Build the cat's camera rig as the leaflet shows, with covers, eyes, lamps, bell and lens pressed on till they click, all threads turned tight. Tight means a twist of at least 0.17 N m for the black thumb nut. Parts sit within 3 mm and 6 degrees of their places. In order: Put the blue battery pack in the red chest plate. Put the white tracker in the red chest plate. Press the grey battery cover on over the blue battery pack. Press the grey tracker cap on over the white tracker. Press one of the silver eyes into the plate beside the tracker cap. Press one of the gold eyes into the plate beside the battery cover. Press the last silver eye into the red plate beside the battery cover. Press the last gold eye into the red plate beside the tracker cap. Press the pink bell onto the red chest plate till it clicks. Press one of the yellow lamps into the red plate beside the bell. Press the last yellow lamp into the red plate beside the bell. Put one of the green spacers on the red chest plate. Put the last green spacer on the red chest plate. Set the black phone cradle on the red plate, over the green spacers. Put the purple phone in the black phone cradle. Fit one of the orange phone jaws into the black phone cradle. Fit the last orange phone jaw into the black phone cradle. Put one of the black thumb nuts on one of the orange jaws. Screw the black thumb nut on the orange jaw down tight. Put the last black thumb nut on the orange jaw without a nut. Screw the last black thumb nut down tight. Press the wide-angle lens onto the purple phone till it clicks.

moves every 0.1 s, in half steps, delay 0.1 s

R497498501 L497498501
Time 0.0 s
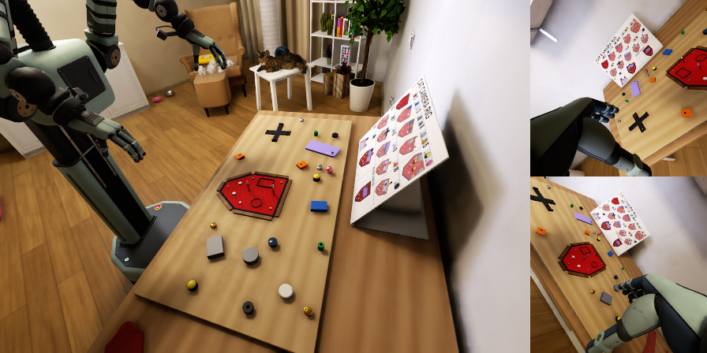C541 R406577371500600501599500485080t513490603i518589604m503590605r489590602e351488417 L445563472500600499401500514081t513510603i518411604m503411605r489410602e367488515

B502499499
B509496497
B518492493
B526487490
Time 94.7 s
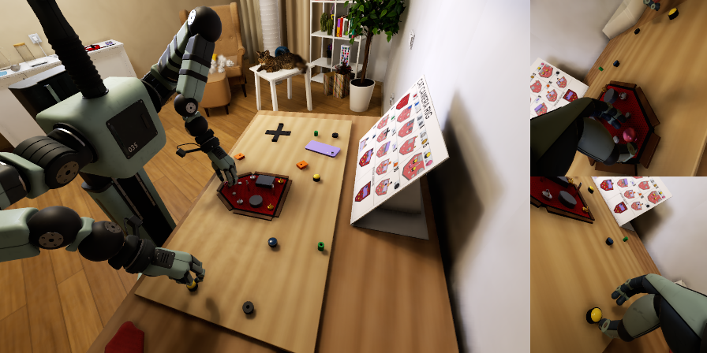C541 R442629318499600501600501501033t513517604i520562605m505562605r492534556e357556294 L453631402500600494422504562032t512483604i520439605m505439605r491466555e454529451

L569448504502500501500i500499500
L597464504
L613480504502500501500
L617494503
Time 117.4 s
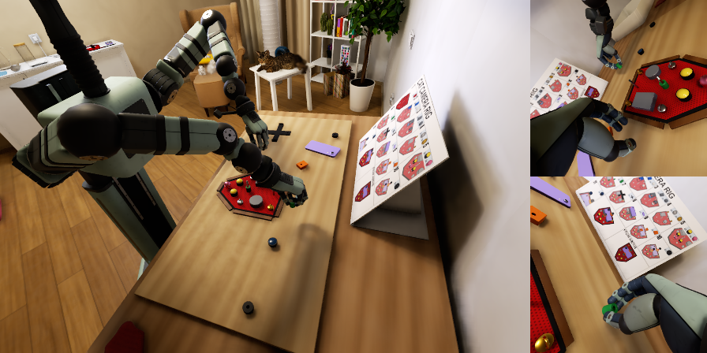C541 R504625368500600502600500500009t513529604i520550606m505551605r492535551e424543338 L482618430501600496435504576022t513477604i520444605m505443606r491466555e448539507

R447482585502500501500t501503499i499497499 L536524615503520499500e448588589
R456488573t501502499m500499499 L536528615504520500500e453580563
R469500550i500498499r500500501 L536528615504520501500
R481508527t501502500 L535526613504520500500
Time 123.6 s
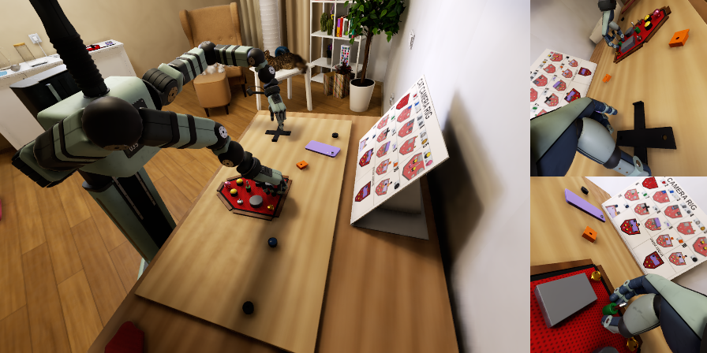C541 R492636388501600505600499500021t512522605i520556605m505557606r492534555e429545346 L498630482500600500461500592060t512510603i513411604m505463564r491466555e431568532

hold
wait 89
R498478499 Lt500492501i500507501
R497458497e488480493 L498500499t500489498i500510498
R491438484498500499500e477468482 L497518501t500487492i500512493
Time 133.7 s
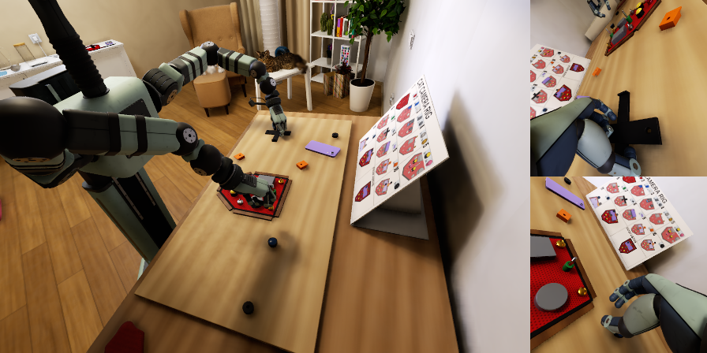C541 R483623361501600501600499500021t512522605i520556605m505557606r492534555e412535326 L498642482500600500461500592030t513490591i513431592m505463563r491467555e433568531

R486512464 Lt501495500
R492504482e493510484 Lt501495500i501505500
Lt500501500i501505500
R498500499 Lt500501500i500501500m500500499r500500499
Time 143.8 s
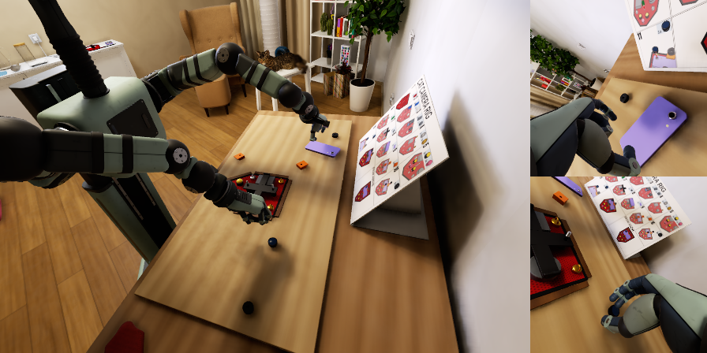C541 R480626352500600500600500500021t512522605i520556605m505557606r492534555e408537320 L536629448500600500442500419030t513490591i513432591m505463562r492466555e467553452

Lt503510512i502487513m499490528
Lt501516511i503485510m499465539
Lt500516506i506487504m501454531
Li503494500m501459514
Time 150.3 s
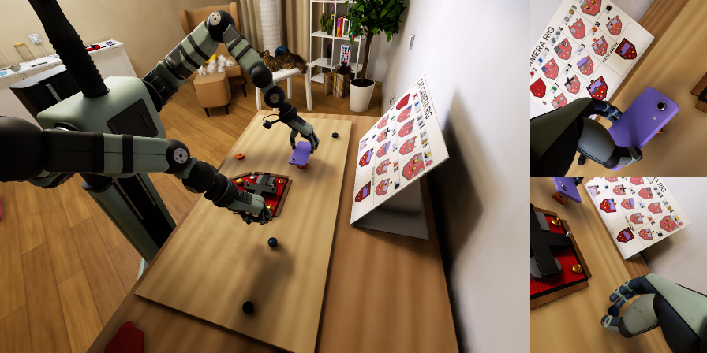C541 R480626352500600500600500500021t512522605i520556605m505557606r492534555e408537320 L519626430499600500409499540053t513491605i519426605m505426605r491463547e459537483

L481492482498538499500
L482492484500536500500
L481492484500536500500
L481494482500538500500
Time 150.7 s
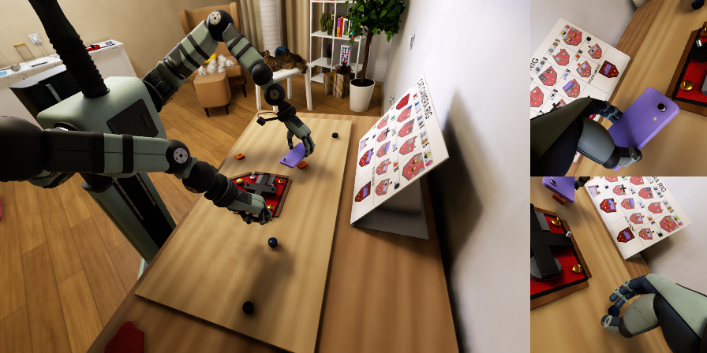C541 R480626353500600500600500500021t512522605i520556605m505557606r492534555e408537320 L515625426500600500424500565053t512491605i520426605m505426605r491463547e458537486

L481494482499538502500
L481494482499536502500
L483492483498536499500
L481494482498538499500
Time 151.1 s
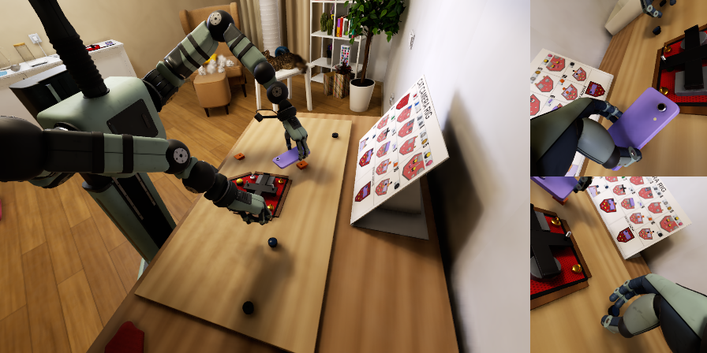C541 R480626353500600500600500500021t512522605i520556605m505557606r492534555e408537320 L512624422499600500445499584053t512491605i520426605m505426605r491463547e458537486

L481494484500536500500
L481494484500536500500
L481494482500538500500
L481494482500538500500e511512483
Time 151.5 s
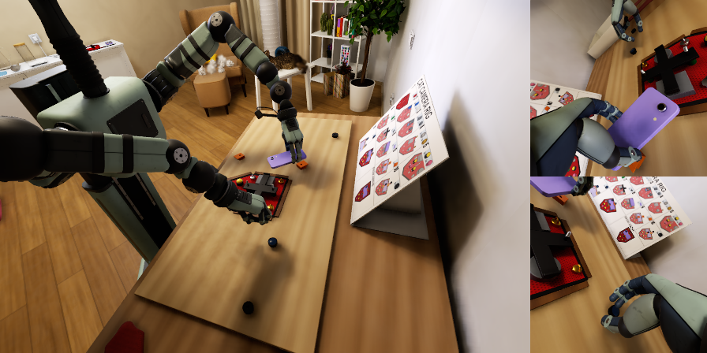C541 R480626353500600500600500500021t512522605i520556605m505557606r492534555e408537320 L508623418500600500471500596053t512491605i520426605m505426605r491463547e459538484

L481494482500536500500
L481494482500536500500
L481494482500538500500
L481494484499536502500
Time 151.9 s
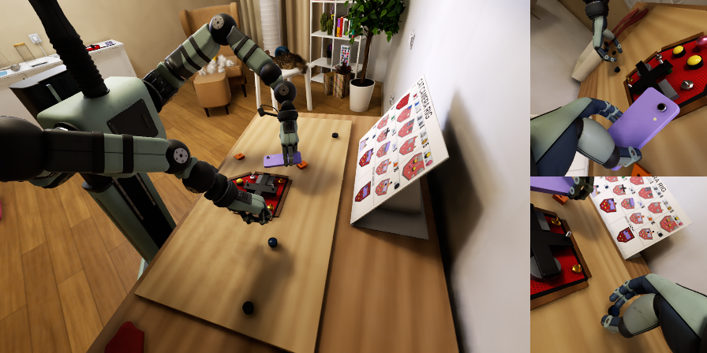C541 R480626353500600500600500500021t512522605i520556605m505557606r492534555e408537320 L504622414500600500499500600053t512491605i520426605m505426605r491463547e461539480

L481494482500536500500
L481496482500538500500
L481496484500538500500
L481496484500536500500
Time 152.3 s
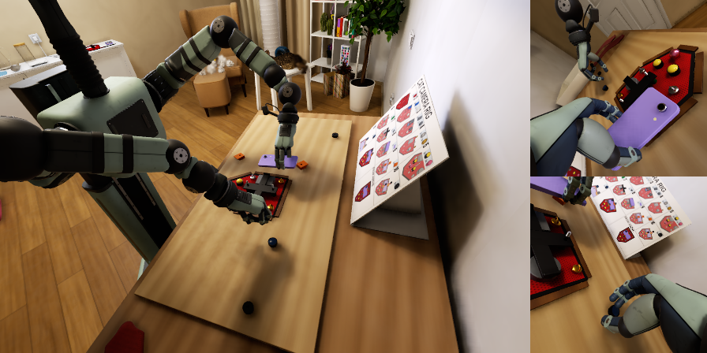C541 R480626352500600500600500500021t512522605i520556605m505557606r492534555e408537320 L501621410500600500528500596053t512491605i520426605m505426605r491463547e462540474

L483496483500536500500
L481496482499538502500
L481496482499538502500
L481496484500536500500
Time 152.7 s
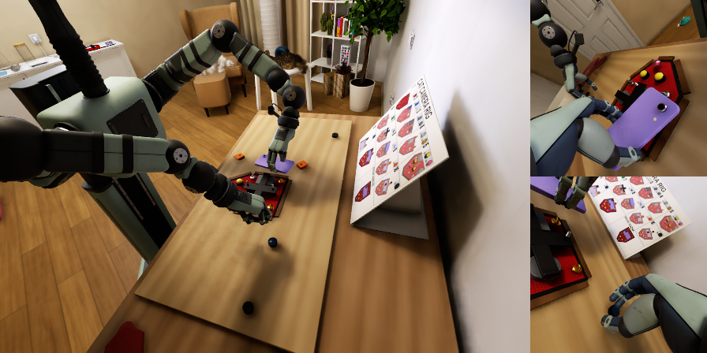C541 R480626352500600500600500500021t512522605i520556605m505557606r492534555e408537320 L497621406500600500554500584053t512491605i520426605m505426605r491463547e464541467

L481496484498536499500t505461488
L481496484498536499500
L481498484500536500500
L481498482500538500500
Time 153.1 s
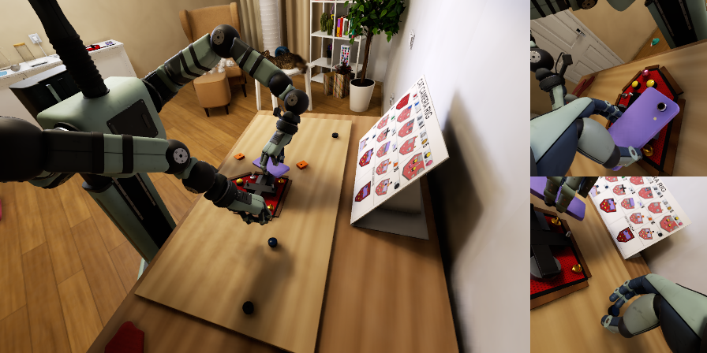C541 R480626352500600500600500500021t512522605i520556605m505557606r492534555e408537320 L494620402500600499575500566053t513491605i520426605m505426605r491463547e464543459

L481498482500538500500
L481498484500536500500
L481498484500536500500
L481500484500538500500
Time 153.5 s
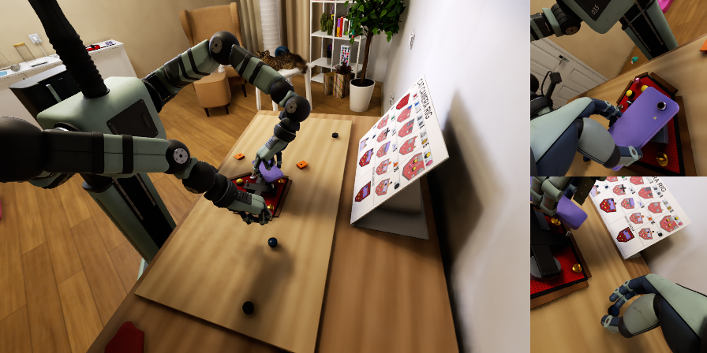C541 R480626352500600500600500500021t512522605i520556605m505557606r492534555e408537320 L490620398500600500591500542053t513491605i520426605m505426605r491463547e464546451

L482502484500538500500
L482502484500536500500
L481502484500536500500
L481504484500538500500t502460488
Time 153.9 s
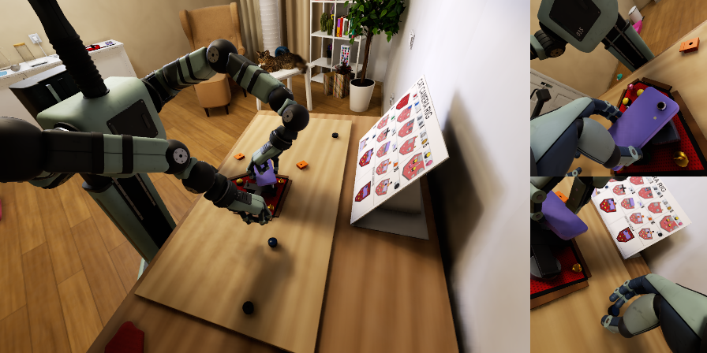C541 R480626352500600500600500500021t512522605i520556605m505557606r492534555e408537320 L487621394500600500599500514053t513491605i520426605m505426605r491463547e463549442

L481506484500538500500
L482508484500534500500
L484510487500532500500
L487516490500526500500
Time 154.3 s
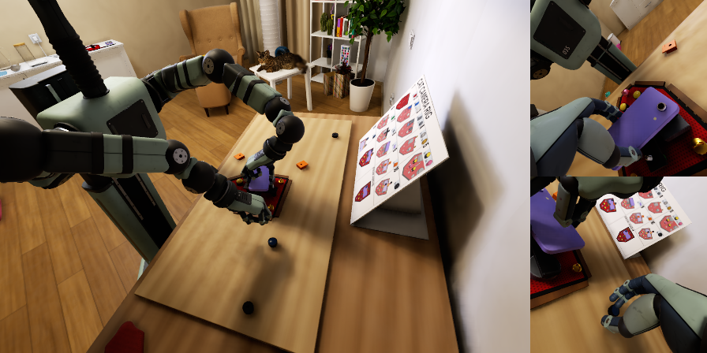C541 R480626352500600500600500500021t512522605i520556605m505557606r492534555e408537320 L483623390500600500599500486053t512491605i520426605m505426605r491463547e460553434

L490522494500516500500
L494518500500508500500
L497508503
hold
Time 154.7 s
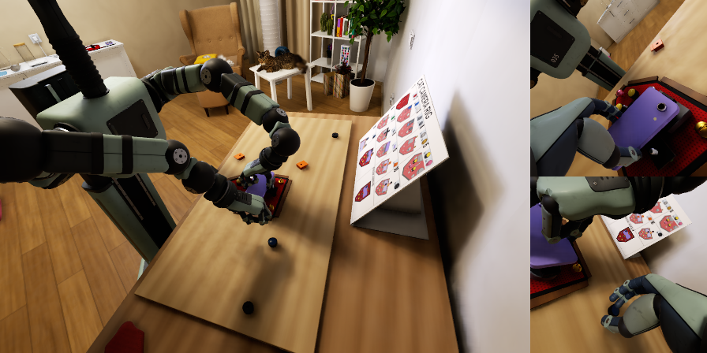C541 R480626352500600500600500500021t512522605i520556605m505557606r492534555e408537320 L481627388499600500596501472053t512491605i520426605m505426605r491463547e459557430

hold
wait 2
L495498502
L492500503499500497500
hold
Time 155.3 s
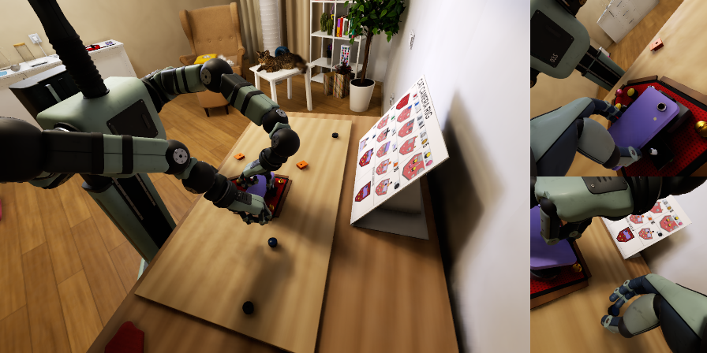C541 R480626352500600500600500500021t512522605i520556605m505557606r492534555e408537320 L481627388500600500596500472053t512491605i520426605m505426605r491463547e459557429

L497502503
L497506503
L499508504
L499506504
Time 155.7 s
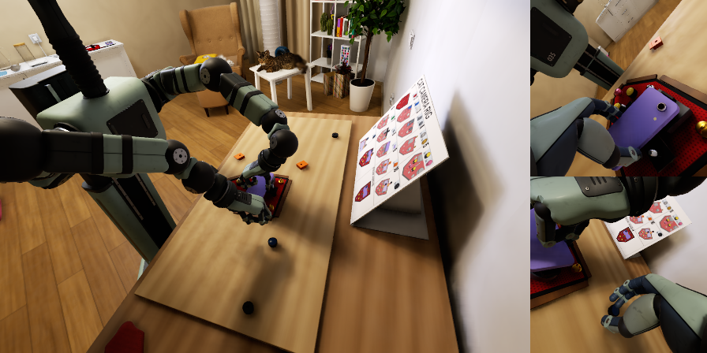C541 R480626352500600500600500500021t512522605i520556605m505557606r492534555e408537320 L481629388500600499596499472053t512491605i520426605m505426605r491463547e459556429

L498504506
L498504506503500497500
L497504501506500496500
L496504499507500498500
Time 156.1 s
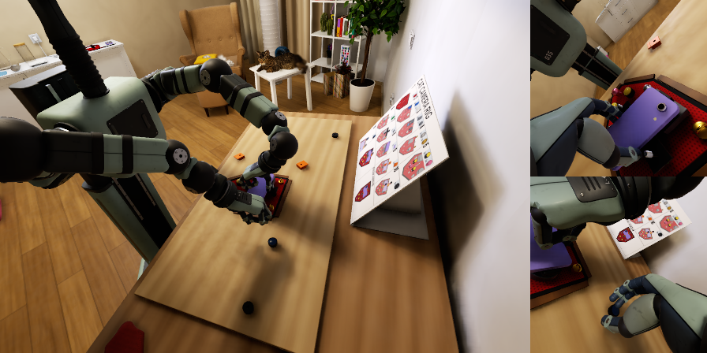C541 R480626352500600500600500500021t512522605i520556605m505557606r492534555e408537320 L481630388502600501596499472053t512491605i520426605m505426605r491463547e459557429

L497504501505500498500
L497502501503500499500
hold
L497498503
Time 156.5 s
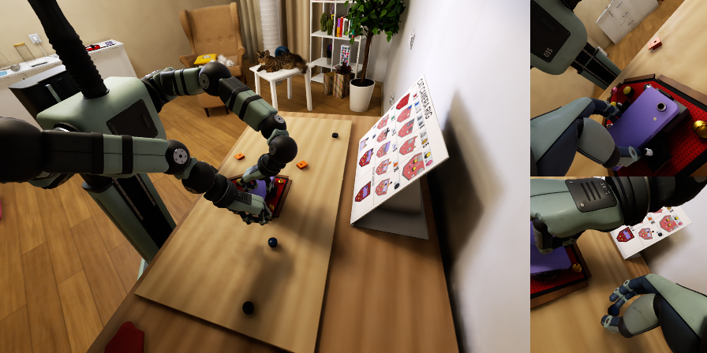C541 R480626352500600500600500500021t512522605i520556605m505557606r492534555e408537320 L481631388502600504596499472053t512491605i520426605m505426605r491463547e458558427

hold
L499498504
Lt503469493i499517499m500515498
Lt501489499i500506500m500505500
Lt500501500i500499500m500499500
hold
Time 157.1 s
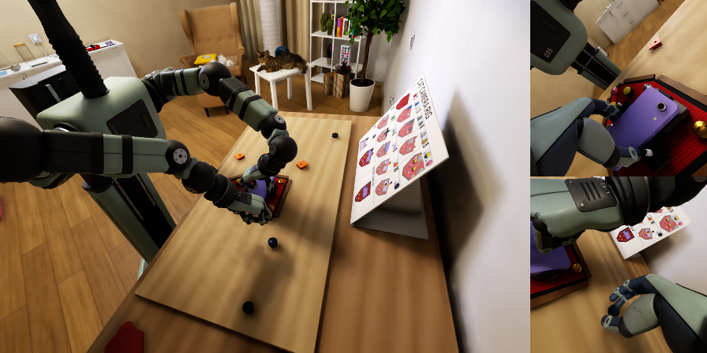C541 R480626352500600500600500500021t512522605i520556605m505557606r492534555e408537320 L481631388502600504596499472054t512492605i520426605m505425605r491463547e458558427

Li500499500
Lt500499500i500499500m500499500
Lt500502500i500497500m500497500
Lt500506499i500494500m500493500r500501502
Lt501510499i500492500m500491500r500501504
Lt501507500m500494500r500501504
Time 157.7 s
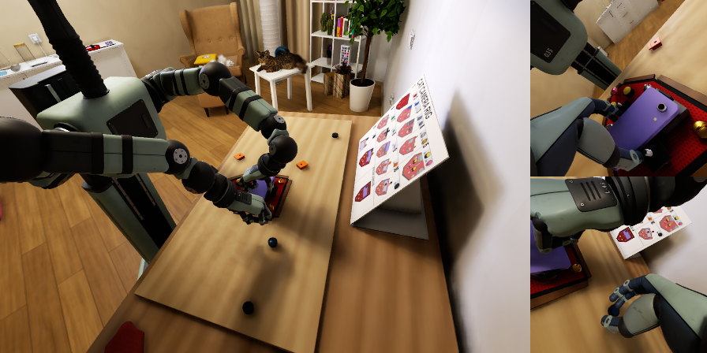C541 R480626352500600500600500500021t512522605i520556605m505557606r492534555e408537320 L481631388502600504596499472063t512496604i520421605m505421605r491464547e458558427

Lt500503500i500498500m500498500r500501505
Li500501500m500501500r500501504
Lt500499500i500502500m500502500r500501504
Lt500499500i500502500m500503500
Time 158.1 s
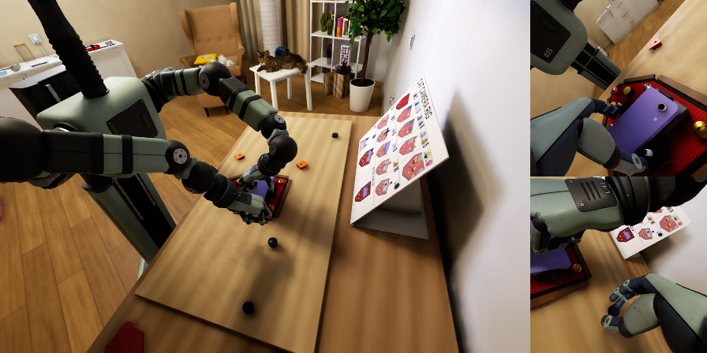C541 R480626352500600500600500500021t512522605i520556605m505557606r492534555e408537320 L481631388502600504596499472074t512502604i520416605m505415605r492465553e458558427

Li500502500m500503500
Li500502500m500503500
Li500502500
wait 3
L497476503
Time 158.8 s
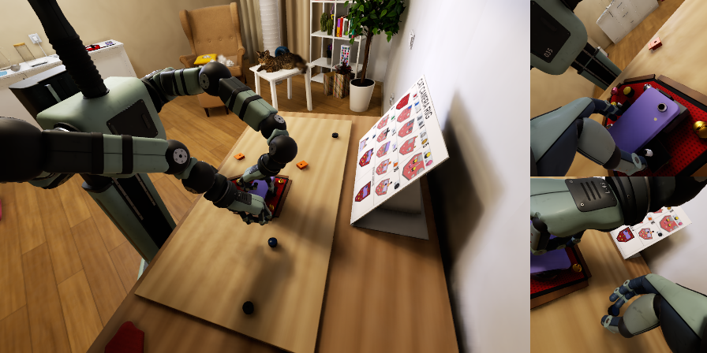C541 R480626352500600500600500500021t512522605i520556605m505557606r492534555e408537320 L481631388502600504596499472069t513501604i520420605m505420605r492466555e458558427

L500456506500496500500
L511460515500476500500
L522476526500456500500
L530488533498444499500
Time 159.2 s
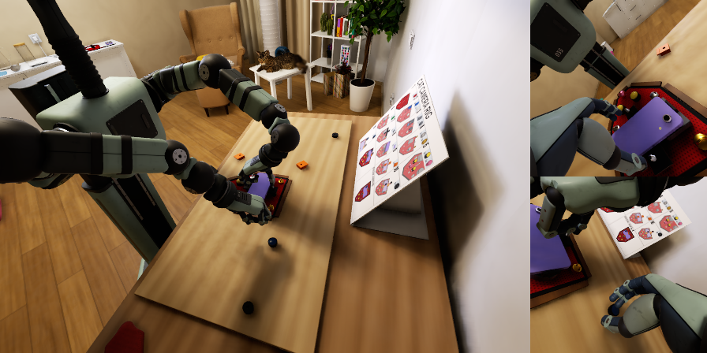C541 R480626352500600500600500500021t512522605i520556605m505557606r492534555e408537320 L482624390502600505599499484069t512501604i520420605m505420605r492466555e459554430

L532496534497438501500t500496500i500501500m500502500
L530498533497436501500t500493500i500505500m500505500
L532500534500438500500t500490500i500508500m500508500
L532500532498438499500t500489500i500510500m500510500
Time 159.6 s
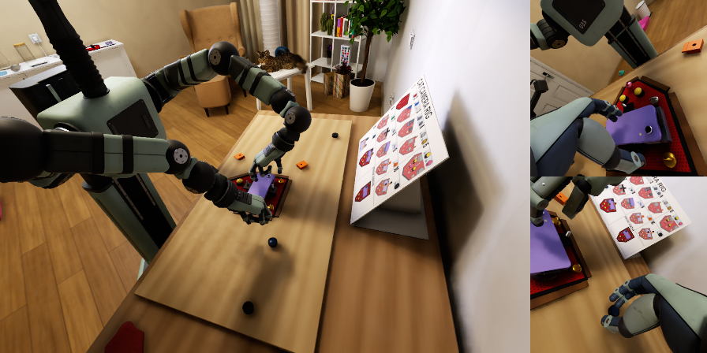C541 R480626352500600500600500500021t512522605i520556605m505557606r492534555e408537320 L490623397499600504595500531061t513497604i520423605m505423605r492466555e463550444

L531502531498438499500t500494500i500510500m500510500
L530502533499438497500t500495500i500505500m500505500
L530504533499438497500t500499500i500500499m500501500
L531502531498438499500t501489499i500504499m500504499r500500499e504496566
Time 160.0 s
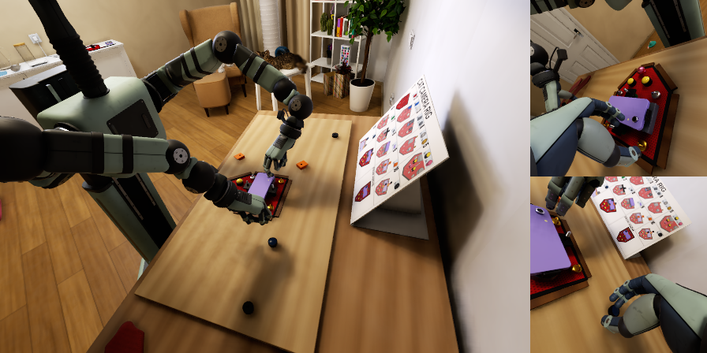C541 R480626352500600500600500500021t512522605i520556605m505557606r492534555e408537320 L497624404498600502570499571043t513488604i520433605m505433605r492466555e465546457

L531502531500438500500t500500501i500502500m500502500r500500501
L532504532501438498500t500496500i500503501m500503500r500501500
L531504531499438497500t500503500i500500501m500500501r500500501
L531504531499438497500
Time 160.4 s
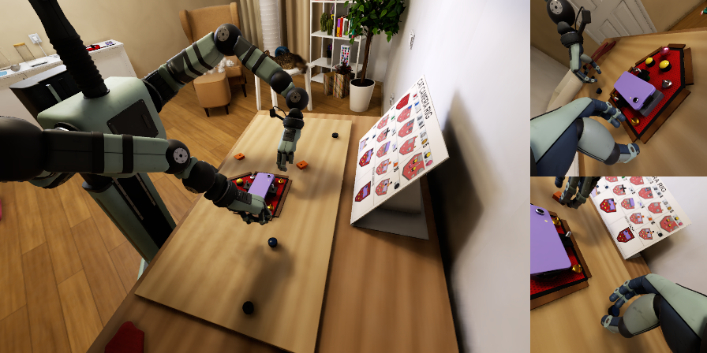C541 R480626352500600500600500500021t512522605i520556605m505557606r492534555e408537320 L504625411498600501529500596037t513485604i520436605m505435605r492466555e465544471

L531504531501438498500t500502500m500499500
L531504531501438498500
L529506531499438497500
L526506527499444497500
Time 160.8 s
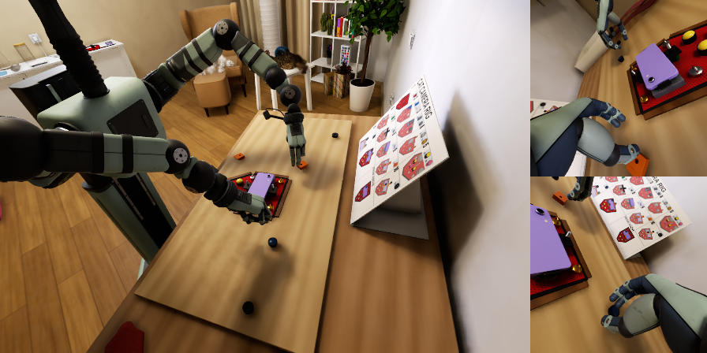C541 R480626352500600500600500500021t512522605i520556605m505557606r492534555e408537320 L511626418499600500482500598039t513486604i520435606m505435605r492466556e463543481

L523506524501452498500e499506519
L517506517501464498500
L511506511501476498500
L504502506500488500500
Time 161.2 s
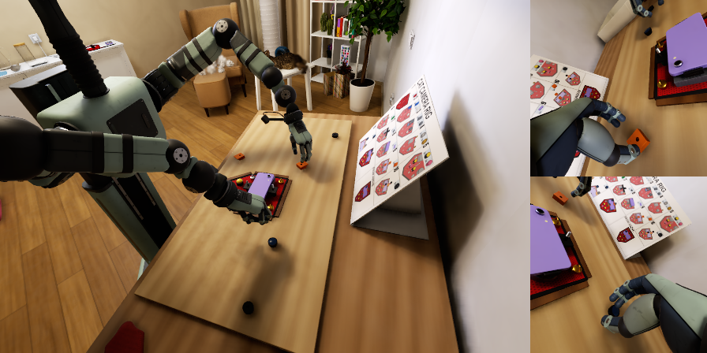C541 R480626353500600500600500500021t512522605i520556605m505557606r492534555e408537320 L516628422500600499451500587039t513486604i520435606m505435605r492466556e462543486

hold
hold
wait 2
L499498497
hold
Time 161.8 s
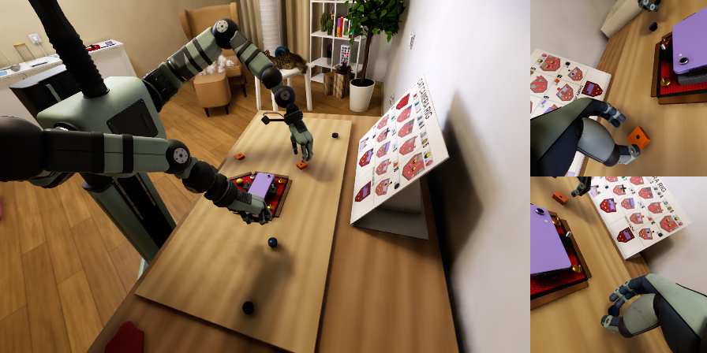C541 R480626353500600500600500500021t512522605i520556605m505557606r492534555e408537320 L517628423499600499448500585039t513486604i520435606m505435605r492466556e462543487

hold
L496498499
hold
hold
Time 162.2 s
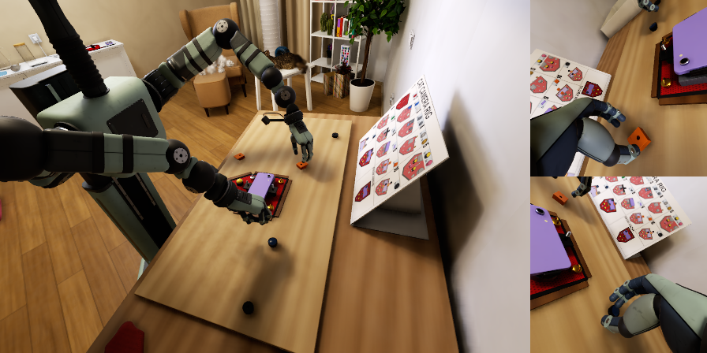C541 R480626353500600500600500500021t512522605i520556605m505557606r492534555e408537320 L517628422499600499448500586039t513486604i520435606m505435605r492466556e462543486

L498516499
L498532499
L498538499
L497534501t500498500i500503500m500502500
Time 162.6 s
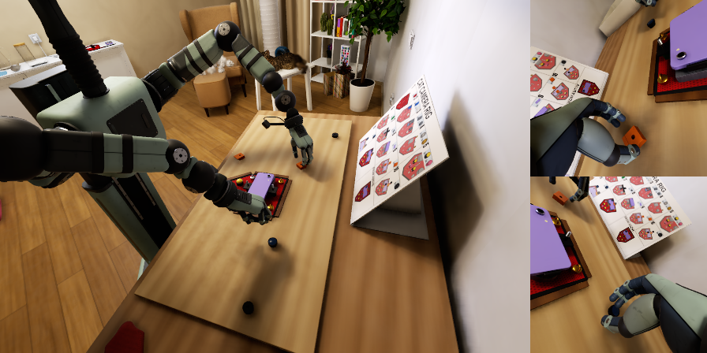C541 R480626352500600500600500500021t512522605i520556605m505557606r492534555e408537320 L517633422499600499448500586039t513486604i520435606m505435605r492466556e463545486

L496524500t500495500i500506500m500505500
L496514500i500506500m500505500
Lt500496500m500505500
L498500499t500499500m500501500
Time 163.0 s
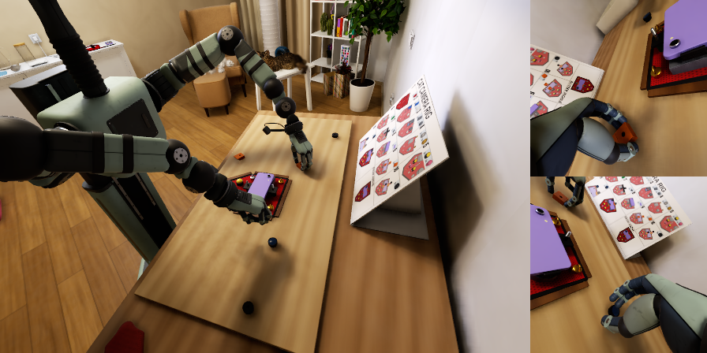C541 R480626353500600500600500500021t512522605i520556605m505557606r492534555e408537320 L516638422499600499448500586030t513482604i520441606m505439605r492466556e464548485

Lt500491499i500506499m500504499r500500499
Lt499500500i500501500m500501500
L497496501t500498500i500502500m500501500
L493484497500504500500t501490497i499507498m500505498r500500499
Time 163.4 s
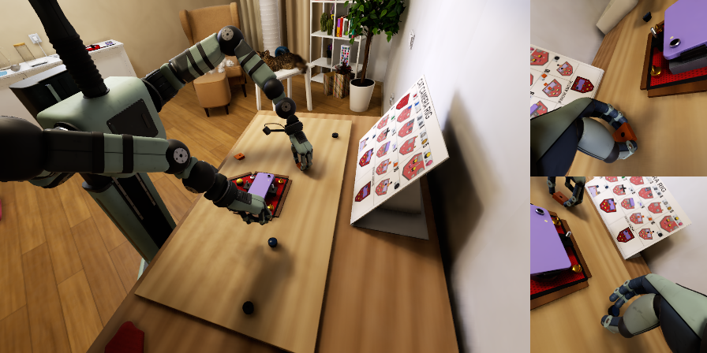C541 R480626352500600500600500500021t512522605i520556605m505557606r492534555e408537320 L517638422499600499448500586026t512481604i520443606m505441605r492466555e464548485

L483470493500508500500t502481495i499510497m500509497r500500498
L461460480501518498500t502485496i499508498m500507498
L436458466500530500500t501487497r500500498
L414456451500542500500t501489498i499507499m500504499r500500498
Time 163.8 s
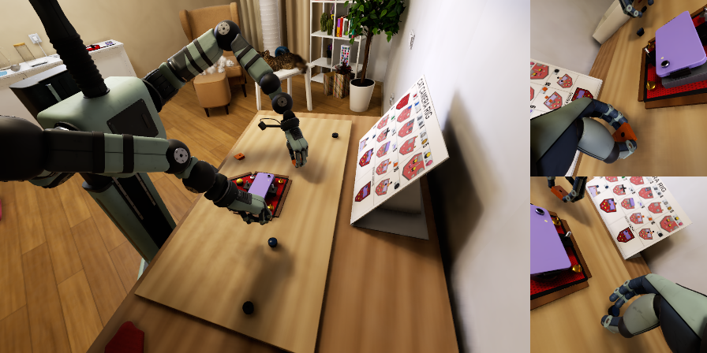C541 R480626353500600500600500500021t512522605i520556605m505557606r492534555e408537320 L511631419500600500457500590024t513479604i520444605m505443605r492466553e463544485

L398458442500550500500t501491498i499506498r500500498
L391462440500554500500t501493499i499504499m500502500r500500498
L389468439500556500500t501495499i500503499r500500498e493476469
L396478442500552500500t501496500m500501500r500499498e497484464
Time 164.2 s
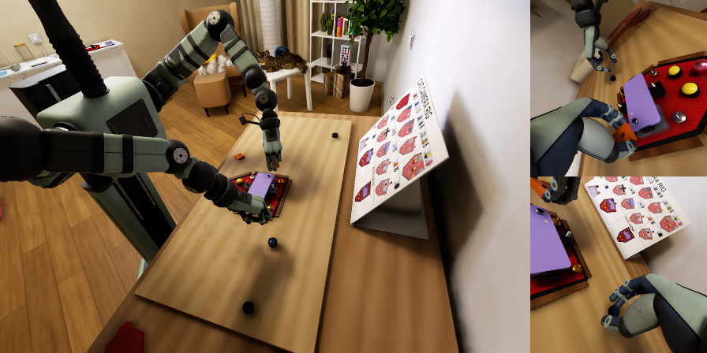C541 R480626352500600500600500500021t512522605i520556605m505557606r492534555e408537320 L489623406500600500495500600024t513480604i520444605m506442605r492466551e459536482

L410488449500546500500t501497500i500502500r500499499e498490461
L434504465499532502500t500498500r500500501
L462516481499518502500m499500500r500500502
L483514493t500498499r500501503
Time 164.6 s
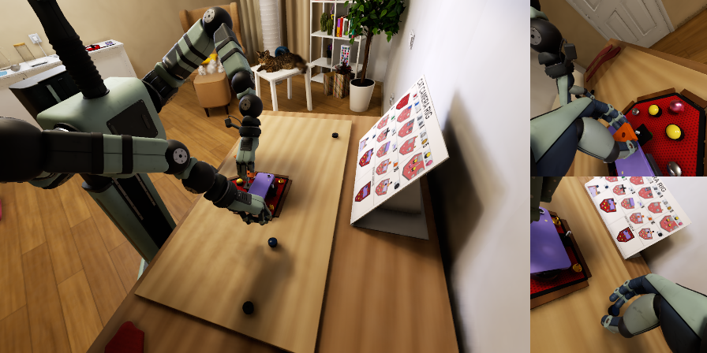C541 R480626352500600500600500500021t512522605i520556605m505557606r492534555e408537320 L472622396500600500524500597026t513481605i520443606m506442605r492465550e458533474

L496504500500502500500
hold
Lt500498500r500500501
Lt500497500
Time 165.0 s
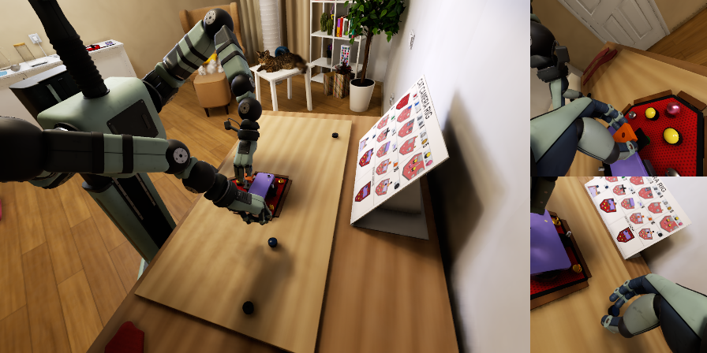C541 R480626352500600500600500500021t512522605i520556605m505557606r492534555e408537320 L471624396500600500526500596026t513481604i520444606m505442605r492466552e459534473

Lt501496499m501501499
hold
L499500502t501497500
Lt500496500m500501500
